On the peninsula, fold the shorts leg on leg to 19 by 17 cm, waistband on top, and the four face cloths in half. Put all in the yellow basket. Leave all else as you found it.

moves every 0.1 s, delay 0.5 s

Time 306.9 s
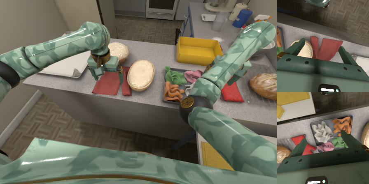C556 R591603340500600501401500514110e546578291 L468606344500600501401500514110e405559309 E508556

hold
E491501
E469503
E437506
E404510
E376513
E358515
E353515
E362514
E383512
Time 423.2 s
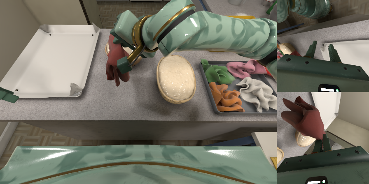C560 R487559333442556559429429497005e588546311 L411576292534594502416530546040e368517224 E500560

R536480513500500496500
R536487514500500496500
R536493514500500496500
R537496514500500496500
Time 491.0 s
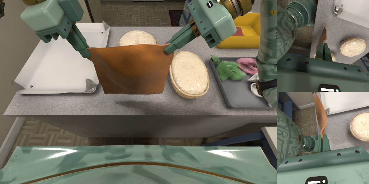C560 R522552316433574496495500600002e601566298 L470554314521598501495500600003e395490280 E500560

hold
hold
hold
hold
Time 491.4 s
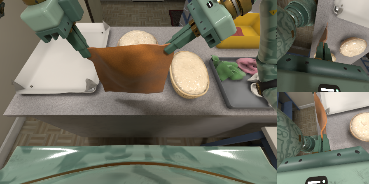C560 R522552316433574496495500600002e601566298 L470554314521598501495500600003e395490280 E500560

hold
hold
hold
hold
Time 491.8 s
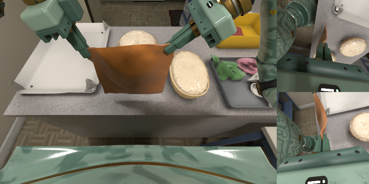C560 R522552316433574496495500600002e601566298 L470554314521598501495500600003e395490280 E500560

hold
hold
hold
hold
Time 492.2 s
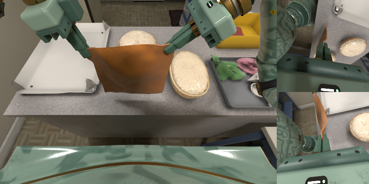C560 R522552316433574496495500600002e601566298 L470554314521598501495500600003e395490280 E500560

hold
hold
hold
hold
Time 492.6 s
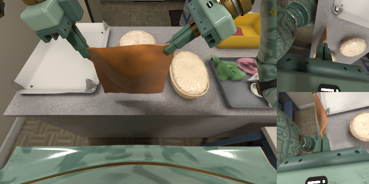C560 R522552316433574496495500600002e601566298 L470554314521598501495500600003e395490280 E500560

hold
hold
R495507490501500499500 L495507491
R491515482501500497500 L491515482
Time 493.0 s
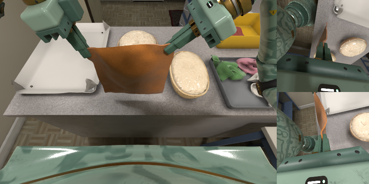C560 R522552316433574496495500600002e601566298 L470554314521598501495500600003e395490280 E500560

R490518481500500497500 L489518481500501500500
R491517486500499497500 L490517485
R494518491500499497500 L493517491
R497518496500500497500 L496517496
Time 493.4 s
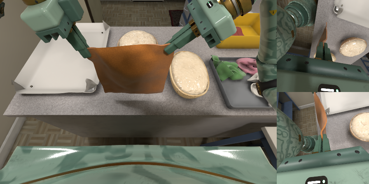C560 R521552316433574497495500600002e601566298 L470554313521598501495500600003e395490279 E500560

R498517501497501497500 L498516500498500500500
R499515506495502497500e495507498 L499515505497500500500
R500516512494503497500 L499515512496500500500
R500516517494503497500 L499516517496500500500
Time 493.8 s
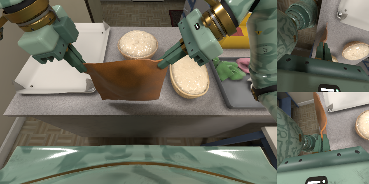C560 R518560309437577497495500600002e600570297 L466562307521598501495500600003e390493277 E500560

R499515519494503497500 L499515519497500500500
R499515519495503497500 L499515520497500500500e507507513
R500515518497503497500 L499515519e507507512
R500516518498502498500 L499516518e505509511
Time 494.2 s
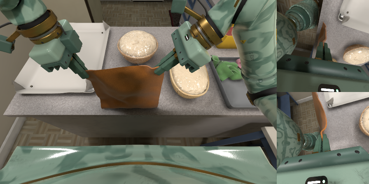C560 R517567310440580494497505600002e599574295 L465569308520598498495503600003e389497279 E500560

R499517518499501498500 L499517517e505510511
R499517517499502498500 L499517518
R499516518500502497500 L499516518
R500517519500502497500 L499516519
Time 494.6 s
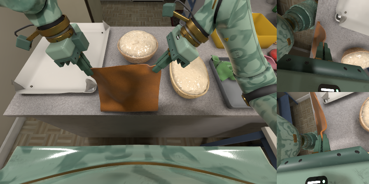C560 R516574318443582490502513599002e596575295 L464575316521598492495509599003e392501285 E500560

R500517519499502498500 L499517519
R499518519499502498500 L499518519
R499518519499502498500 L499517519
R499518519499502498500e484506501 L499517520
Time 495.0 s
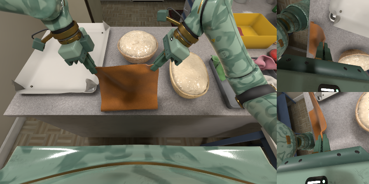C560 R516581326445583490505515599002e593578295 L464583324520598492495509599003e395505290 E500560

R500517521500502498500 L499518520
R500516520500502498500 L499517519
R499510512 L500511512
R500503504
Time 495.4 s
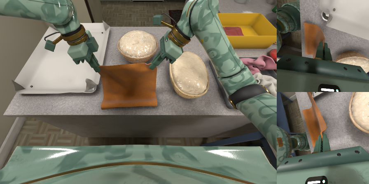C560 R516589334448585490507516598002e588580296 L463590332521598492495509599003e397511295 E500560

hold
R500499499
hold
hold
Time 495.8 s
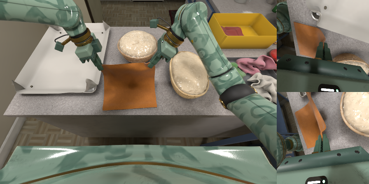C560 R515596343450586489510518598002e582582296 L463598340520598492495509599003e401516300 E500560

hold
hold
R500498491502504499500 L500498491505500500500
R501497482505509498500 L500497483510500501500
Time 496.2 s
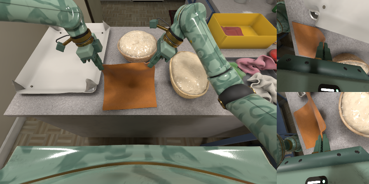C560 R515596343450586490510517598002e581582296 L463598341521598493495509599003e401517300 E500560

R501497477507511498500 L501497477513501501500e481496485
R501498478507510498500 L501498477513501500500
R502501480506508498500 L501501480510500500500
R503504480505507499500e508512482 L501503480508500500500
R505508479505506499500e507514478 L503506479508501501500e491506494
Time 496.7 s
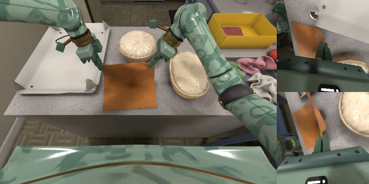C560 R515596342450586492512516598002e582583295 L463598339520598495495506600003e400516299 E500560

R506510480505506499500e507515477 L502507479508501501500e490514496
R505512481505506498500e506515477 L502509481508500500500
R504513482505506498500 L502510482508500500500
R503513482504505498500 L502511482507500500500
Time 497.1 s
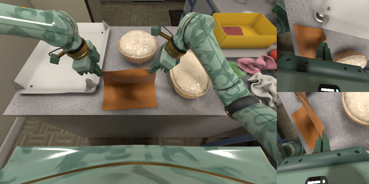C560 R516595333453588508526505596002e588587289 L463597331520597512495488599003e394514293 E500560

R502513482504503499500 L501512482506500500500
R501514483504502498500 L500513483505500501500
R501514484505502498500 L500515484505500501500
R502515486505502498500e498513474 L501515485505500500500
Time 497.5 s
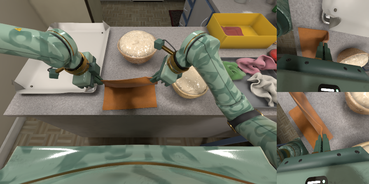C560 R518600325455587519535498594002e591594280 L464600322519595523496477597003e390519292 E500560

R502515487504502498500e498512474 L501515487505500500500e499524501
R501515490503502499500 L501515490504500500500e497527499
R500515492503501499500 L500515492503500500500e498524498
R500515494503500500500 L500516493502500500500
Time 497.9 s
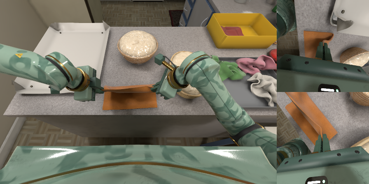C560 R519606317458587527540491591002e592599270 L465606315519593532496468595003e389524292 E500560

R501514495503500500500 L500515495502500500500
R501509497 L500509497502500500500
hold
R500500500
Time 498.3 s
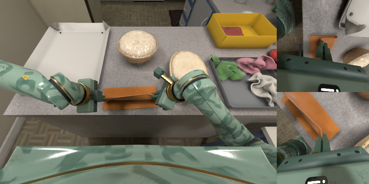C560 R519612312461586533542485590002e592604260 L465612310519591538496462592003e389533293 E500560

hold
hold
hold
hold
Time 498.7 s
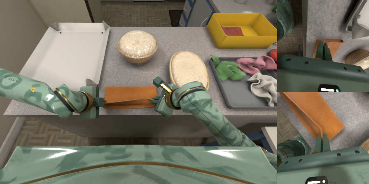C560 R519618310461585535542482589002e593605253 L465618308519590540496460591003e389540292 E500560

R500500501 L499500501
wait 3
R501499500500500500511 L500499499500500500511
R501499499500500500525 L500499499500500500525
R501498499 L499498500
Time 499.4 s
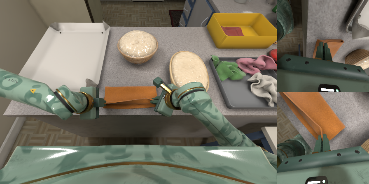C560 R519618310461585535542482589002e593605253 L465618308519589541496459591003e389540292 E500560

R500497499499500500500 L498497500499500501500
R501493500495502500500 L498493499495500500500
R502489500491505500500 L498489499490500500500
R503484500489506500500e492496524 L496484500488500500500
R503479501488506500503e495491531 L495479501487500499503
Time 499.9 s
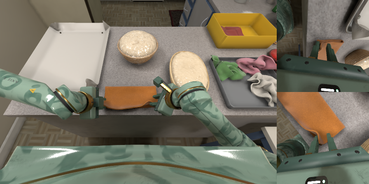C560 R520618310461585535542482589028e594605253 L465618308519590540496460591028e389540292 E500560

R503478501488506500500e501485537 L495477501487500499500
R502478502488507499500e506479539 L495478502488499499500
R502481503489510499500e508476537 L494480503490495499500
R501483505490513498503e508474535 L493482504493491498500
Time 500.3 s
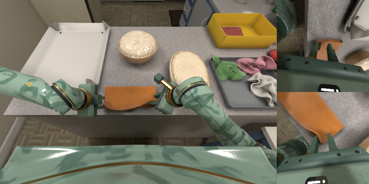C560 R520615310462587531545488589028e593604257 L464615308518592534496466594028e388535292 E500560

R500485506491514498500 L491484504494489498500
R499484508491514498500 L489484506494488498504
R498484509491514498500 L488484506494488498500
R498485510491514498503 L487485506494489498500
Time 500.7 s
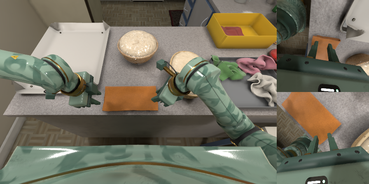C560 R521606311465591520553502585031e592598271 L462606308520597517495484599031e386525288 E500560

R497486510491514499500 L487486506494489498500
R497487510492514499500 L486487505494489498503
R497489510492514498500 L486487504494488498500
R497491510491514498503 L486488503495488498500
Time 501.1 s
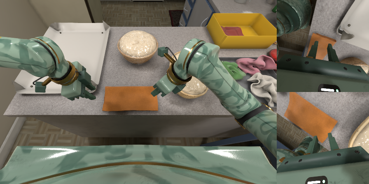C560 R521600314471595514569511572034e595587285 L458599310521597510480494598035e383520284 E500560

R496493509491514498500 L487489502495489498500
R497496508492514498500 L487490501495490498500e492504487
R497497507494516499500 L487491500496493499500e492507488
R497499506496517499500 L487492500498498500503
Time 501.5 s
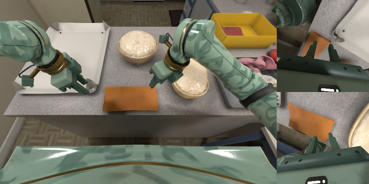C560 R520594318475597507583517554037e594576295 L453593313523597505464503593038e379519278 E500560

R497499507498517498500e495496505 L487492499
R496500506497517498500 L487492499
R495499506497517499500 L487493499
R496499506497517499500 L486493499
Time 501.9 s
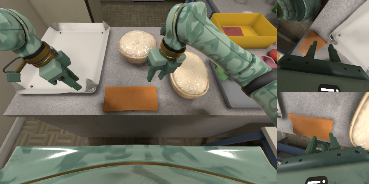C560 R519591322480598500593519533040e592568301 L447588314525597502449512585038e375519272 E500560

R496500505497517498500 L487493497
R496500505497517498500 L487494497
R496500505497517498500 L486495496
R496499505498517499500 L486495496
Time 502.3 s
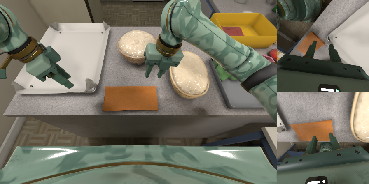C560 R517591325482598499598518507040e590565304 L441585313526597501448513584041e372521267 E500560

R495499504498518499500 L486495495
R496500503497516498500 L487497495
R497500502498510499500 L492498496
hold
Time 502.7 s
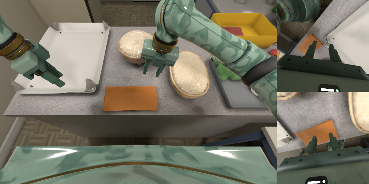C560 R516591327484599499597516482040e589562306 L435582313526597501448513584041e370523261 E500560

hold
hold
hold
hold
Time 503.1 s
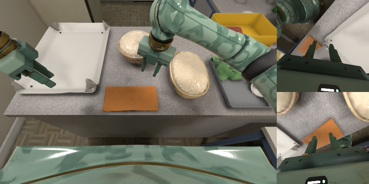C560 R514591329486599499590512457040e587558308 L429580311526597501448513584041e368525255 E500560

R492501499499507499500
R485502499498514497500e483496506
R481503500497517496500
R482505500497517497500
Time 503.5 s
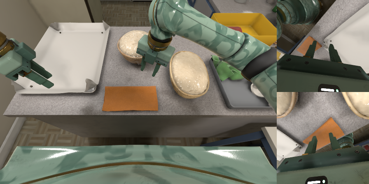C560 R513591329486599499588512454040e587558308 L429580310525597501448513584041e368526255 E500560

R484507500498516497500
R485509499498516497500
R486511499497517497500
R487511500497517497500
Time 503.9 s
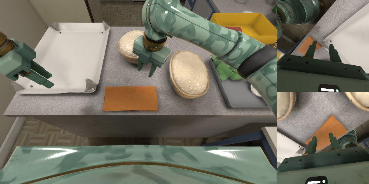C560 R509591329489599499582509443040e583557309 L429580310525597501448513584041e368526255 E500560

R488512500498517497500 L500500500
R490513500498516497503
R491514499497516497500
R492514499497516497500
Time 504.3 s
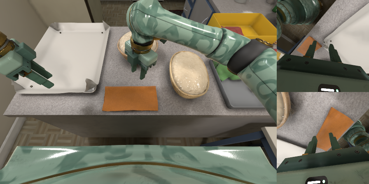C560 R502595329493600497566502425040e575555312 L429580310525597501448513584041e368526255 E500560

R493515499498517497500
R493515500498517497500
R495518500497516497500
R495521499497514498500
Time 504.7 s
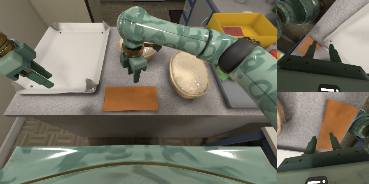C560 R498601330497600495545496411043e569554312 L429580310525597501448513584041e368526255 E500560

R497523499497514499500e493515495
R498523499497513499500
R499519499498508499500
R500515500
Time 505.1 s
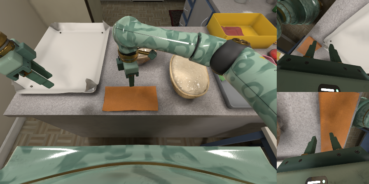C560 R495607330500600491522491403043e564555312 L429580310525597501448513584041e368526255 E500560

R500511500
R500509500
R500505499
hold
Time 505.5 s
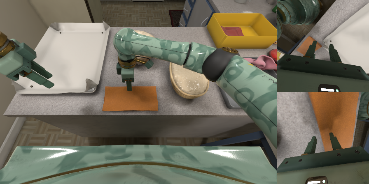C560 R493617329501599486502486401043e561560311 L429581310525597501448513584041e368526255 E500560

hold
R500500498500500500492
R500500496500500500485
R500500495
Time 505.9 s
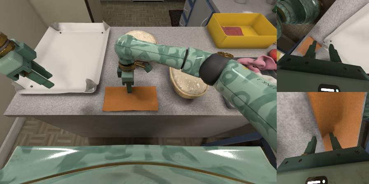C560 R493622330501599486501486401042e560563309 L429581310525597501448513584041e368526255 E500560

R501500496500500500478
R501500497
R501500497500500500490
R500500497500500500490
R501501497500500500495
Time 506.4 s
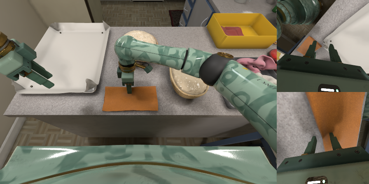C560 R493622329501599486501486401042e560564309 L429581310525597501448513584041e368526255 E500560

R501501497
hold
hold
R500502499
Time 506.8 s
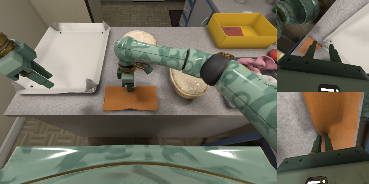C560 R493622327501599486501486401012e561564309 L429581310525597501448513584041e368526255 E500560

hold
R501502498
hold
hold
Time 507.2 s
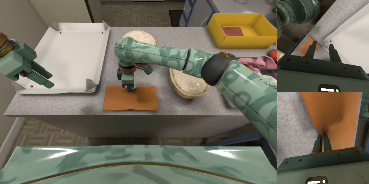C560 R493621327500599486501486401008e561564309 L429581310525597501448513584041e368526255 E500560

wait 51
R500495497
R500487496
R501482495
R501479496
R501477495
R500474495500500500500
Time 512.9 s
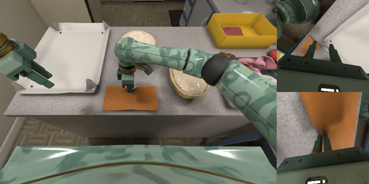C560 R493621326500599486501486401008e561564309 L429581310525597501448513584041e368526255 E500560

R501471495501500500500
R502469495
R503466495502500500500
R504464495502500500500
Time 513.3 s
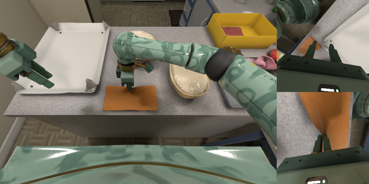C560 R493615325500599486501486401006e562560311 L429581310525597501448513584041e368526255 E500560

R506463496502500500500e506475504
R507462498502500500500e506474503
R508463501503500500500e506473502
R510464505505500500500e509472500
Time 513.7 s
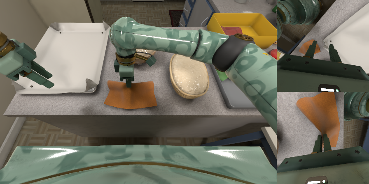C560 R494603323500599488501487401006e564551313 L429581310525597501448513584041e368526255 E500560

R512464509506500500500e510473499
R514464512506500500500
R517465515506500499500
R519465518505500499500
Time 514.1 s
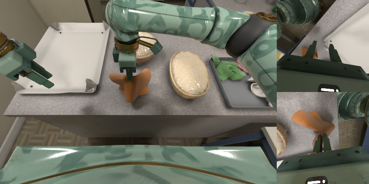C560 R496587321500600491501491400006e567540315 L429580310526597501448513584041e368526255 E500560

R522465521505500500500
R521467521506500500500
R514479514
R505492505
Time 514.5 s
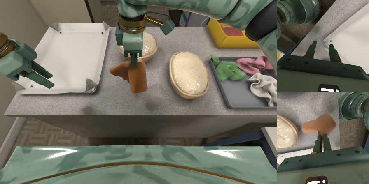C560 R501572325500600499501499400006e572529315 L429581311525597501448513584041e368526255 E500560

hold
hold
hold
hold
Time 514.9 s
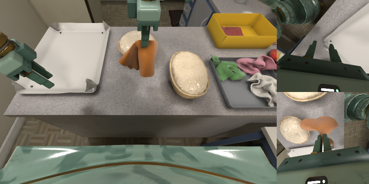C560 R509558333500600507501507400006e578519313 L429581310525597501448513584041e368526255 E500560

hold
hold
hold
hold
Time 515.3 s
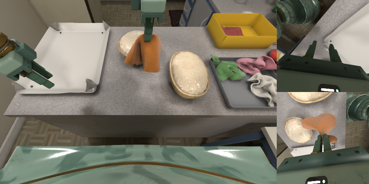C560 R511556334500600508501508400006e579518312 L429581310525597501448513584041e368526255 E500560

hold
hold
hold
hold
